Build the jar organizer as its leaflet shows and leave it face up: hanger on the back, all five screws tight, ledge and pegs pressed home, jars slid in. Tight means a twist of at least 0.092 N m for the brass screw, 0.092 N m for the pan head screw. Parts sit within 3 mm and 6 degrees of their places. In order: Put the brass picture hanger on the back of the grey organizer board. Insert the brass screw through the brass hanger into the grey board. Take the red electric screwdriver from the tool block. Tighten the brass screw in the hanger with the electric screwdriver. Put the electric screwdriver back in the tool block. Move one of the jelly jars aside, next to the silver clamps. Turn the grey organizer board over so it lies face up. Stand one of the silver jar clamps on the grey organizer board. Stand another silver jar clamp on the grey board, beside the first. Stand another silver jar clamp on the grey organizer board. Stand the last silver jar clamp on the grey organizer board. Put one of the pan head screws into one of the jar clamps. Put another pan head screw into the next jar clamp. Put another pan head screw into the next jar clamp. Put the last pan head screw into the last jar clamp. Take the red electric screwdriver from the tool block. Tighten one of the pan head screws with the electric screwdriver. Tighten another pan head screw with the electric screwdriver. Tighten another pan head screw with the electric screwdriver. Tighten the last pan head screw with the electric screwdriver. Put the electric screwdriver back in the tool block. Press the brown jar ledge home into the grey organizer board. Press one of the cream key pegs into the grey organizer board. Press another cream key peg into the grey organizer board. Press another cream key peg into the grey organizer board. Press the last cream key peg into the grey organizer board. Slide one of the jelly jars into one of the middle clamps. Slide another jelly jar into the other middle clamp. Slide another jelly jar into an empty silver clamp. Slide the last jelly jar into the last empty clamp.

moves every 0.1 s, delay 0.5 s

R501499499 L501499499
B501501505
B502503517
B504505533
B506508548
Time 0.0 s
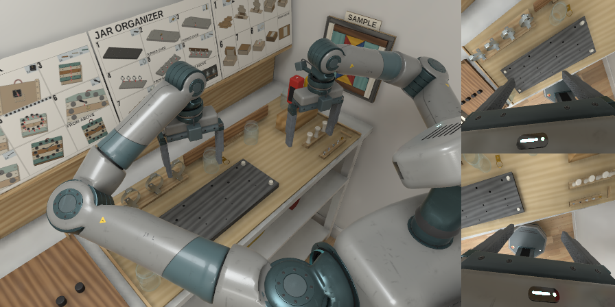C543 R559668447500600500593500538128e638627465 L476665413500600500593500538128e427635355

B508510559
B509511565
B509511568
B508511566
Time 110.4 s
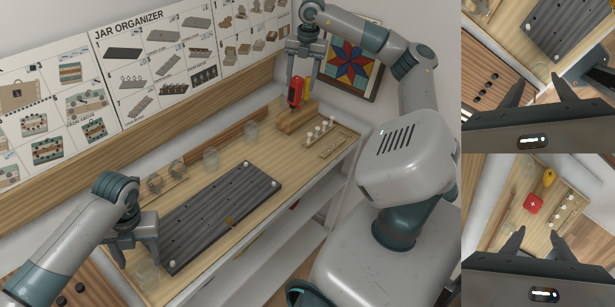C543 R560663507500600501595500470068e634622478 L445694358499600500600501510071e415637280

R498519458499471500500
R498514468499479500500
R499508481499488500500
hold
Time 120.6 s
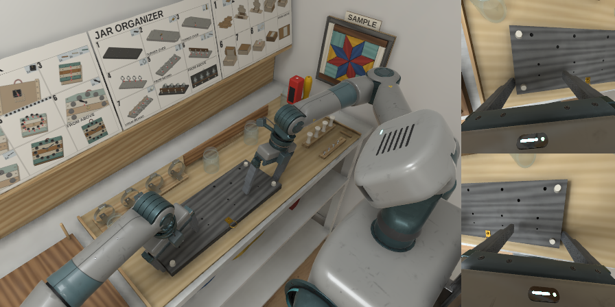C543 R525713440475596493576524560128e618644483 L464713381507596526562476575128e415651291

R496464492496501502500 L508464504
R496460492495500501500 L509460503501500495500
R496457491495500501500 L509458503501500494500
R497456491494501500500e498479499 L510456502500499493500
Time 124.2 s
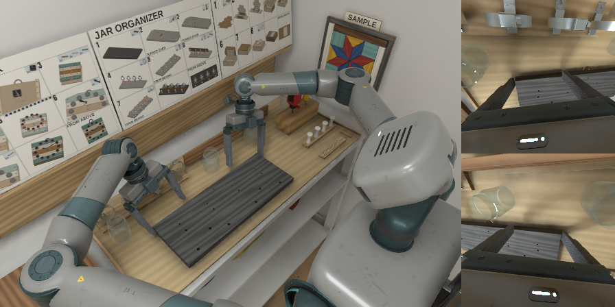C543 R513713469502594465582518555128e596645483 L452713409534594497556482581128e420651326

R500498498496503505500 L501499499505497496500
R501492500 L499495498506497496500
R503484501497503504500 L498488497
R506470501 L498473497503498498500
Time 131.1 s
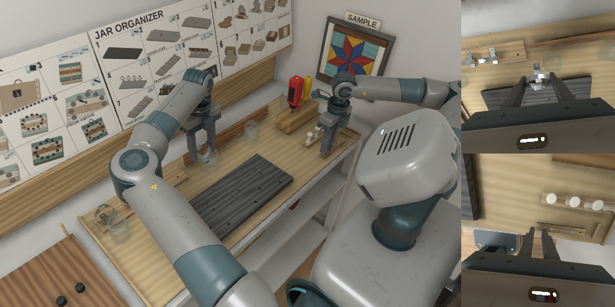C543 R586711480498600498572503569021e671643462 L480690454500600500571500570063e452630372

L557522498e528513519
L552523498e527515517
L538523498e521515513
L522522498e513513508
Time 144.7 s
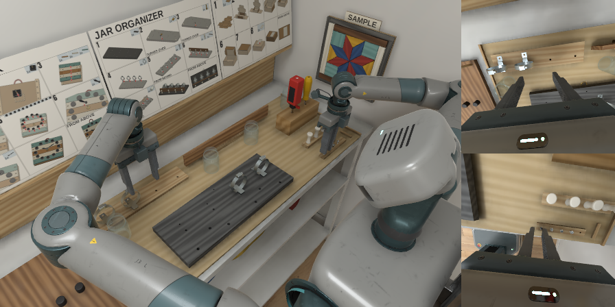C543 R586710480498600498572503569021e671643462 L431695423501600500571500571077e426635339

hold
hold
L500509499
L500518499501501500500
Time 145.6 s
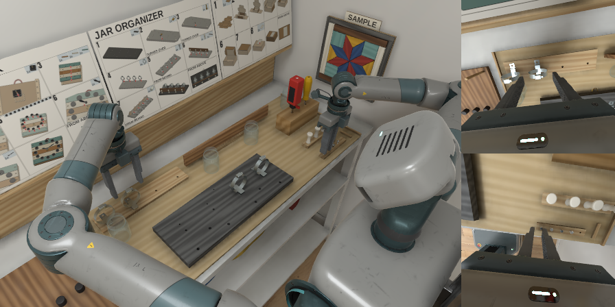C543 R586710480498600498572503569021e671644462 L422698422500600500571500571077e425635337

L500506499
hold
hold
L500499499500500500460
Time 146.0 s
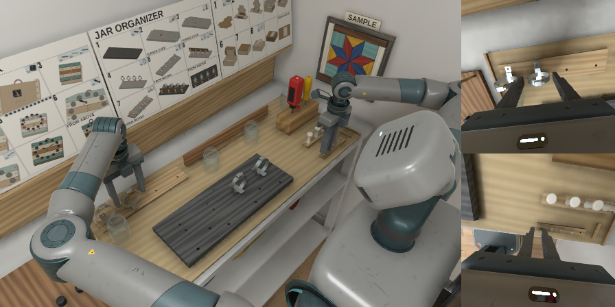C543 R586711480498600498572503569021e671644462 L422709422500600500571500570077e424641336

L500499499500500500460
L500499499500500500460
L500499498500500500490
L500499498500500500490
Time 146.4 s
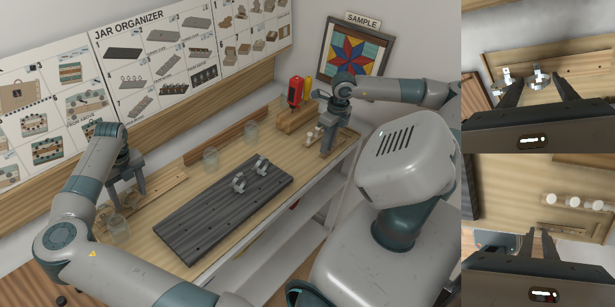C543 R586711480498600498572503569021e671644462 L421711422500600500571500570077e424644336

L500499498500500500490
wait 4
L501488499
L503477498e501487501
L516472497e501482501
L531476495e501486501
R500499499 L547484493e501492501
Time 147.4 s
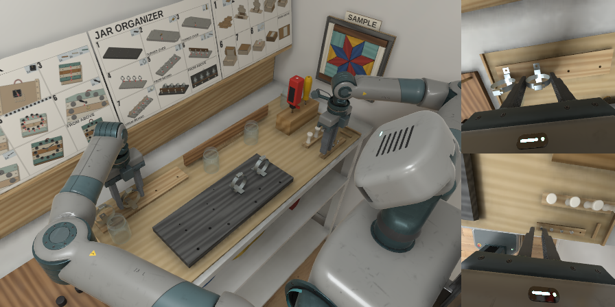C543 R586711480498600498572503569021e671644462 L421711422500600500571500570063e424644336

L556490492
L561493491
L562495491
L562495491
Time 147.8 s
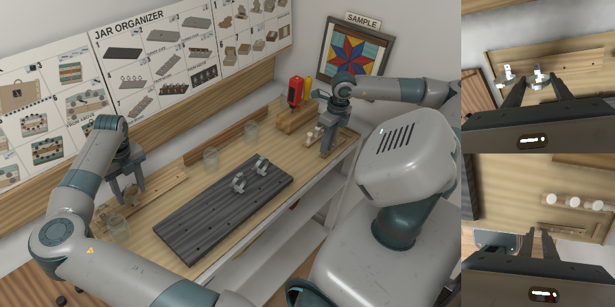C543 R586711480498600498572503569021e671643462 L425704422500600500571500570063e424640336

L562495491
L563496491e510495518
L562496491
L561496491
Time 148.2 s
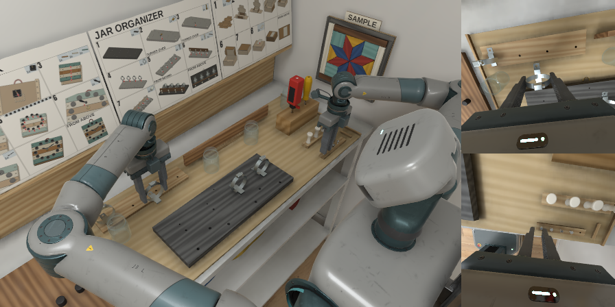C543 R586710480498600498572503569021e671643462 L445701420499600500571500570063e424637336

L556497491
L541505493
L524512495
L510512497
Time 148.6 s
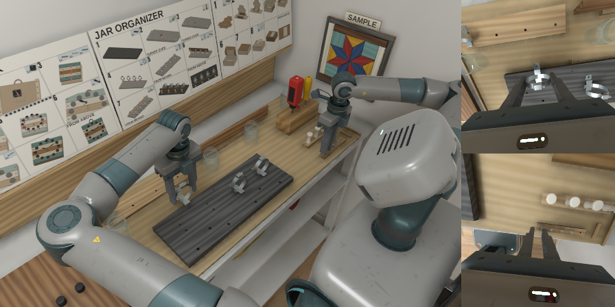C543 R586711480498600498572503569021e671643462 L467700417499600501571500570063e427636341

hold
hold
hold
L500499499
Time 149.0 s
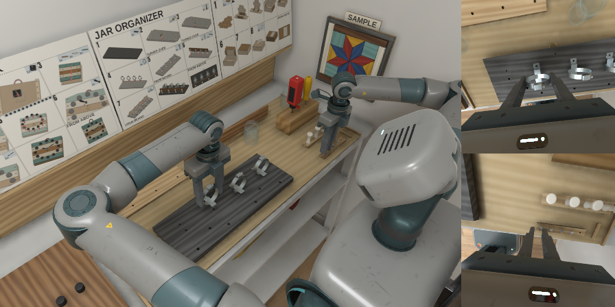C543 R586711480497600498572503569021e670643462 L485700415499600500571500570063e431635349

L500501499
L500504499
L500506499
L500506499
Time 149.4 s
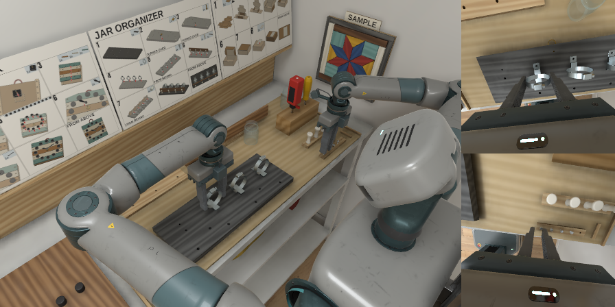C543 R586710480498600498572503569021e670643462 L487703415500600500571500570063e432637350

L500505499
L500505499
L500506499
L500505498
hold
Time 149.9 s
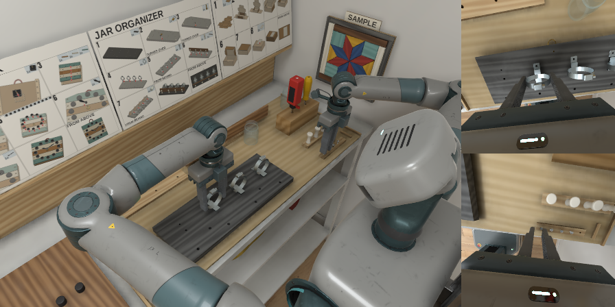C543 R586710480498600498572503569021e670643462 L487704415500600500571500570063e432638350

hold
L500501499500499500514
hold
hold
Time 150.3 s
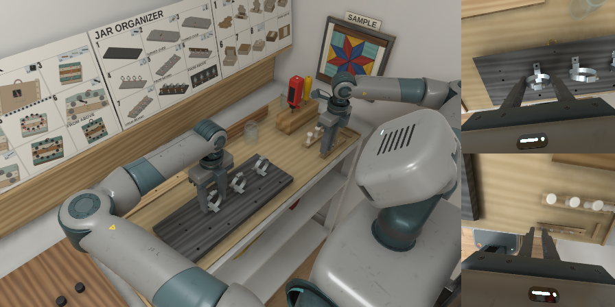C543 R586710480498600498572503569021e670643462 L487706415500600500571500570063e432639350

hold
L500497498
L500487498
L499475498
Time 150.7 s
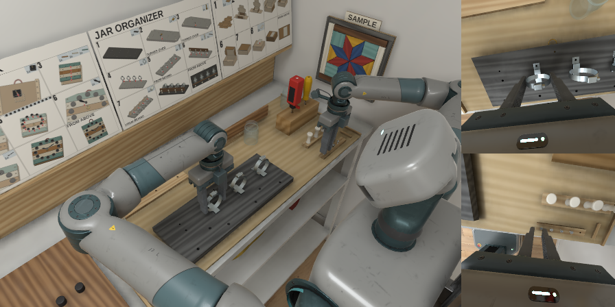C543 R586710480498600498572503569021e670643462 L487707415500600500571500570063e432640350

L498462498
L492456498
L476462496e493476485
L457474494e487486476
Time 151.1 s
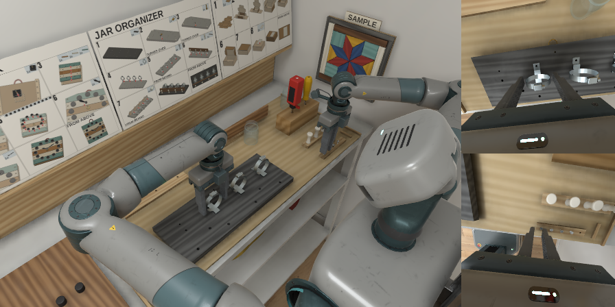C543 R586711480498600498572503569021e670643462 L487707415500600500571500571077e432640350

L444486493e483495470
L440493493
L440498493
L440502493
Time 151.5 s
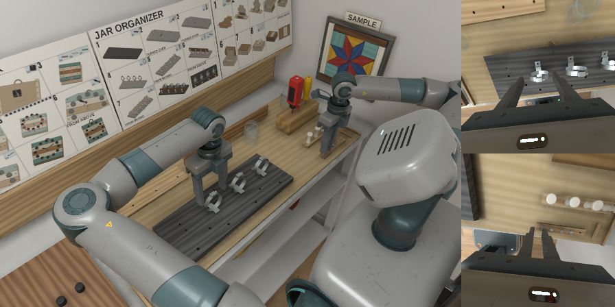C543 R586710480498600498572503569021e670643462 L485694415500600500571500571077e432634349

L441505493
L440507493
L440508493
L440508493
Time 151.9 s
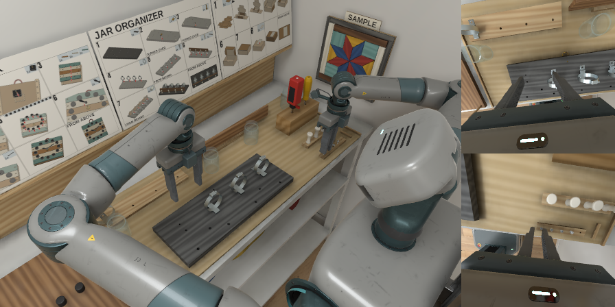C543 R586710480498600498572503569021e670643462 L466689413500600500571500571077e426630339

L441507493e495503487
L440507493
L441506493
L444506493
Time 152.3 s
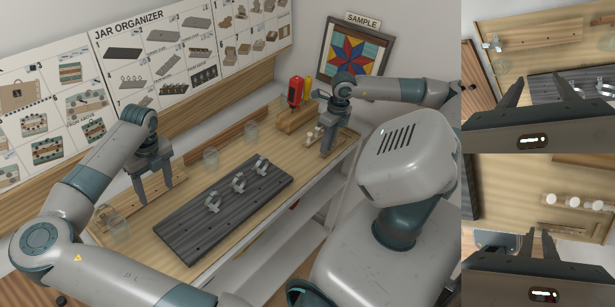C543 R586710480498600498572503569021e671643462 L444691410500600500571500571077e422633329

L455505495
L467504496
L482502498
hold
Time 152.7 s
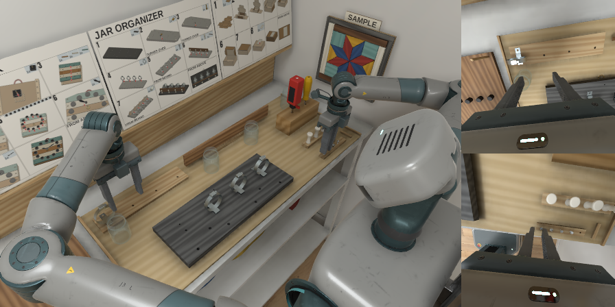C543 R586711480498600498572503569021e671643462 L422694408501600500571500571077e420635324

L499499499
hold
hold
L500508499
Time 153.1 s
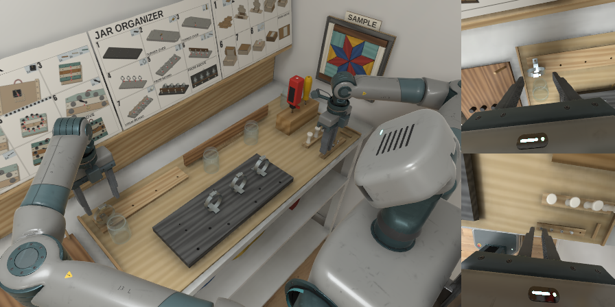C543 R586710480498600498572503569021e671643462 L407696406501600500571500571077e419636322

L500518499
L500528499500501500500
L499531499e500515502
L499529499e500514501
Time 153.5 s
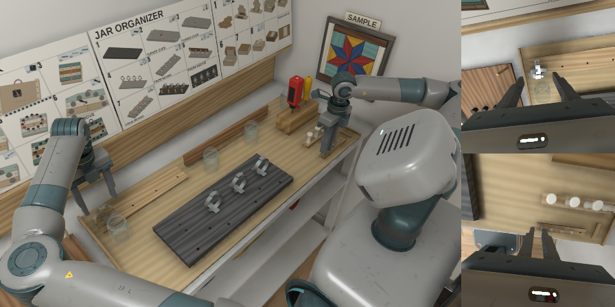C543 R586710480498600498572503569021e671643462 L406696406500600500571500571077e419637322

L500523498e500511501
L500514498
hold
L500500499
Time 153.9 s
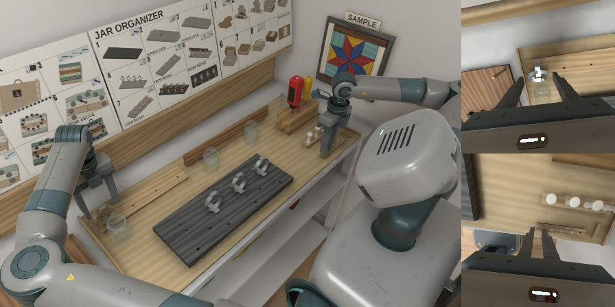C543 R586710480498600498572503569021e671643462 L405703406500600500571500570077e419640322

L500499499500500500460
L500499499500500500460
L500499499500500500460
L500499499500500500490
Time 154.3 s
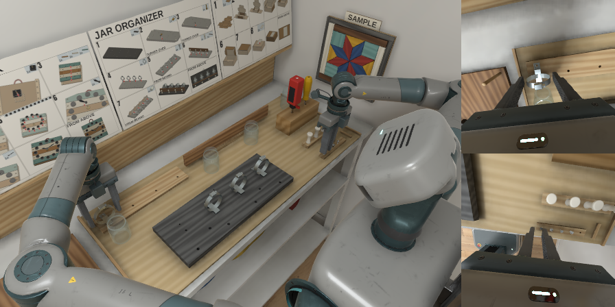C543 R586711480498600498572503569021e671643462 L405711406500600500571500570077e419644322

L500499499501500500490
L500499499501500500490
hold
hold
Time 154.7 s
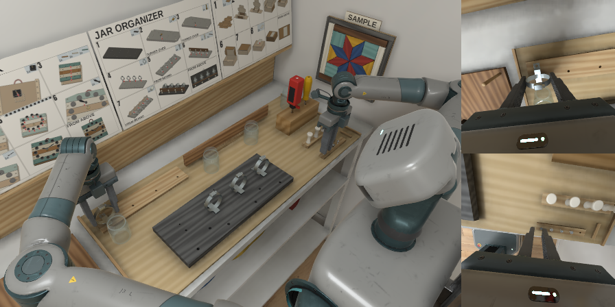C543 R586710480498600498572503569021e671643462 L405711406500600500571500570063e419644322

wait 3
L500488498
L501475498
L501460498
L503452498
L512449496e502473503
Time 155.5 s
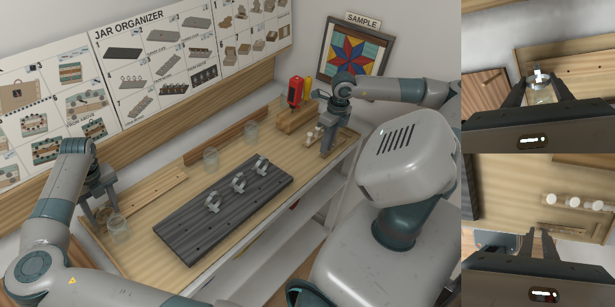C543 R586710480498600498572503569021e671643462 L405711406500600500571500570063e419644322

L524453494
L541468491
L554484488
L562496487
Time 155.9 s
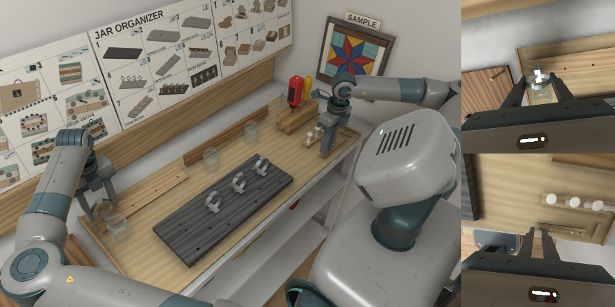C543 R586710480498600498572503569021e671643462 L405702406500600501571500570063e419641321

L564500486e500497499
L564502486
L564504487
L563511487
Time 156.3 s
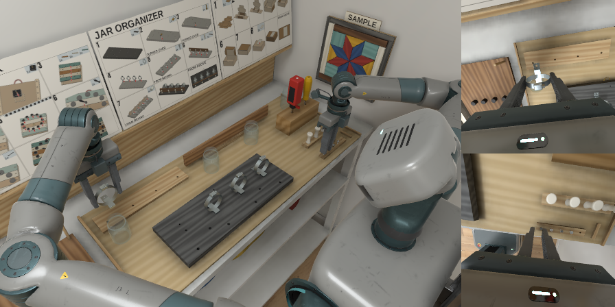C543 R586710480498600498572503569021e671643462 L416687405499600501571500570063e419632320

L561518487
L557525488
L551529490
L537529492
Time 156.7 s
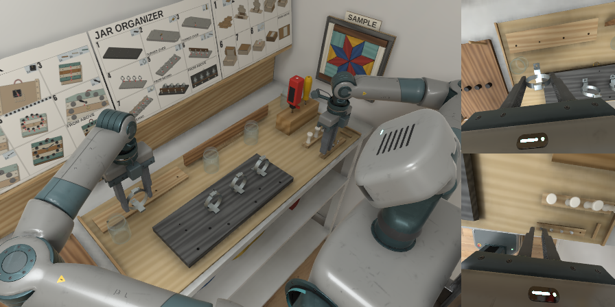C543 R586711480498600498572503569021e671643462 L438687401499600501571500570063e418631318

L521526495
L508517497
hold
hold
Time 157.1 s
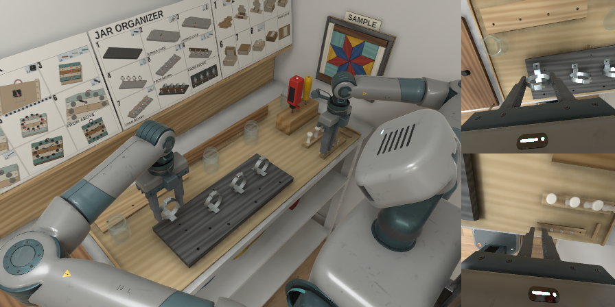C543 R586710480498600498572503569021e670643462 L460694397499600501571500570063e419633321

hold
hold
hold
hold
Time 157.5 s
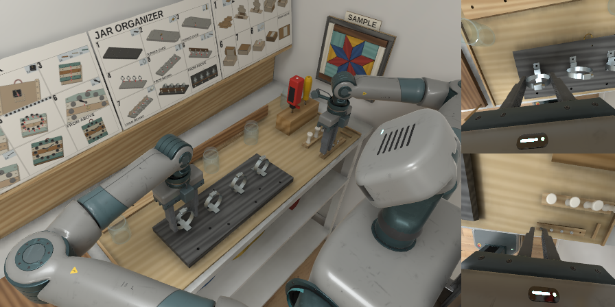C543 R586710480498600498572503569021e670643462 L467702396500600500571500570063e420638325

L500499499
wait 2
L500501499
L500503499
L500505499
L500506499
L500506499
L500506499
L500506499
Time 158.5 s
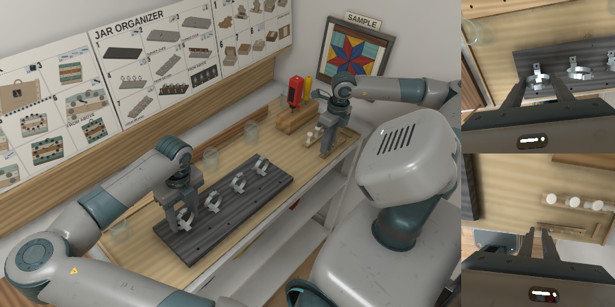C543 R586710480498600498572503569021e670643462 L467703396500600501571500570063e420639325

L500506499e501501502
L500504499
hold
hold
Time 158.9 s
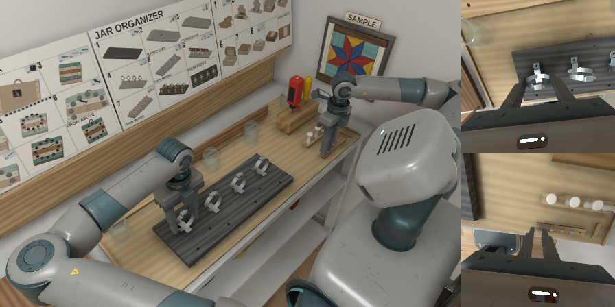C543 R586710480498600498572503569021e670643462 L467705396500600501571500570063e420640325

hold
hold
L500499499
hold
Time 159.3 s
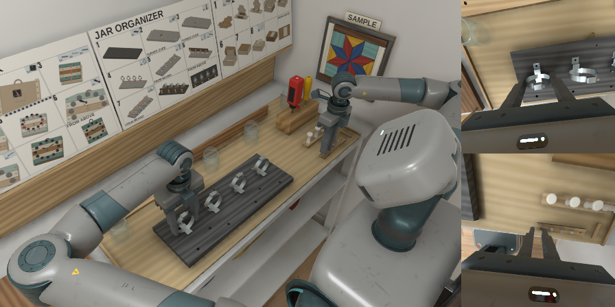C543 R586710480498600498572503569021e670643462 L467707396500600500571500570063e420641325

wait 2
R502494503501499499500 L500499499500500500514
R503490506502499498500 L500497499
R502491506502499498500 L500488499
L499475498
L496460496501499500500
L490452492501498500500
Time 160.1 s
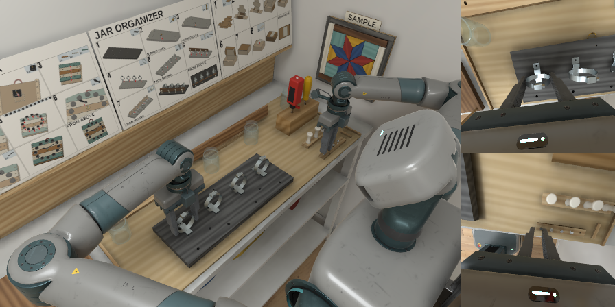C543 R586710480498600498572503569021e670643462 L467707396500600500571500570064e420640325

L477454482500496500500
L463461473500495500500
L454468467500494500500
L451472465500493500500e492488451
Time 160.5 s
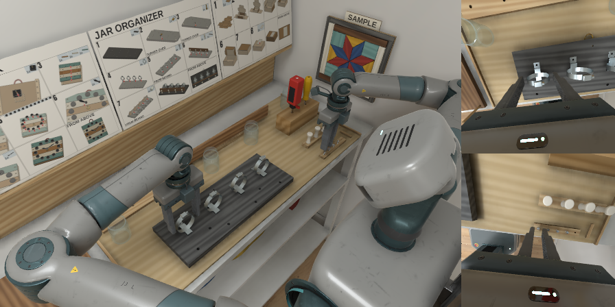C543 R587708483499600500572501570021e670643463 L467701396500600500571500570077e420638325

L449476464499493500500
L448481463499493500500
L447488463499492500500
L446494462500492500500
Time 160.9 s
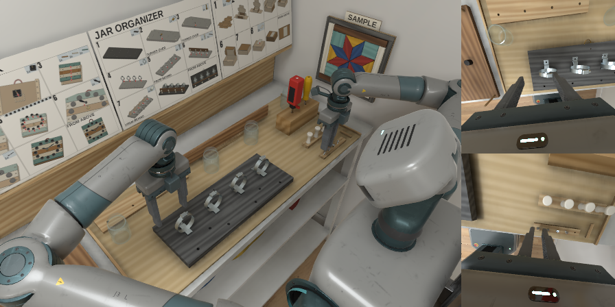C543 R587708483499600500571501570021e670643463 L458686389500600501568499573077e418630317

L447500462500492501500
L449504463499493501500
L457504469499494501500
L468503477499496500500e502502478
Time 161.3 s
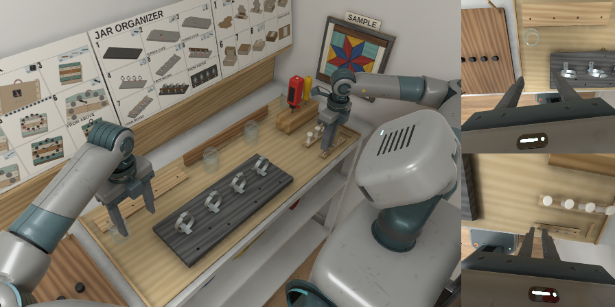C543 R587708483499600500571501570021e670643463 L439678377500600501561499579077e416627298

L482502487500497501500
hold
hold
hold
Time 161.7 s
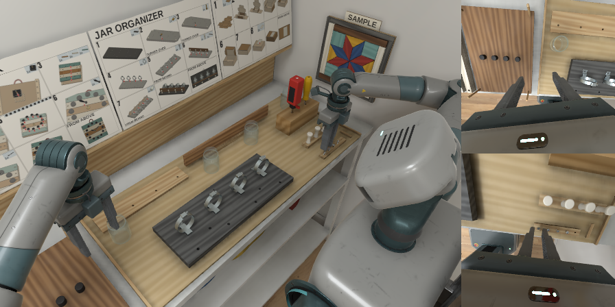C543 R587708482500600500571500570021e670643463 L421678363500600500553499585077e416630282

hold
hold
R501508500
R501516500
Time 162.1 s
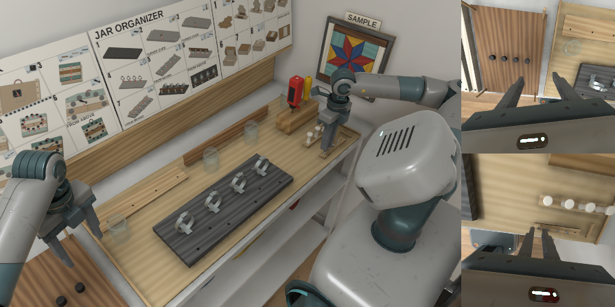C543 R587708482500600500571500570021e670643463 L414679359500600500550500586077e416631276

R501521500500499499500
R500517499
R500511499
hold
hold
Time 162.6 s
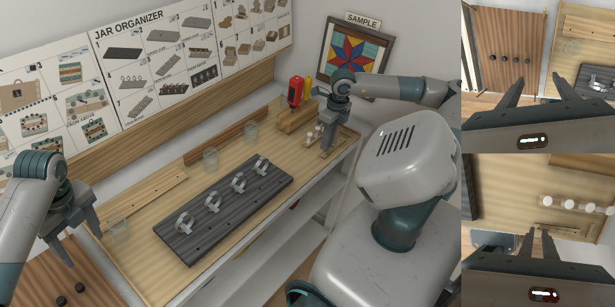C543 R586709483500600500571500570021e670643463 L414679359500600500550500586077e416631276

hold
R500499499500500500480
hold
hold
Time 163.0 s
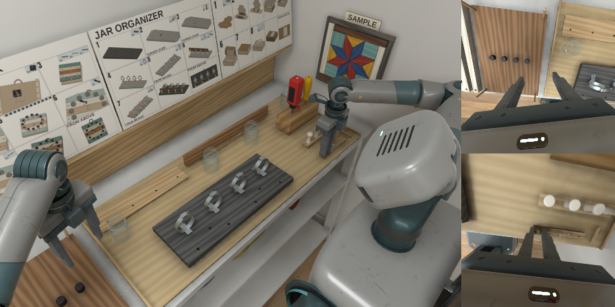C543 R587716483501600500571500571021e669644463 L414679359500600500550500586077e416631276

hold
hold
hold
R501498499
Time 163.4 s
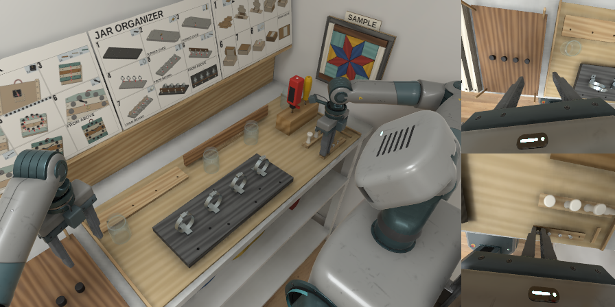C543 R587716483501600500571500571008e669644463 L414679359500600500550500586077e416631276

R501493499
R500486499
R499476499501501501500
R496470497
R483468489499500499500
R468469482
R455471476498500498500e455489528
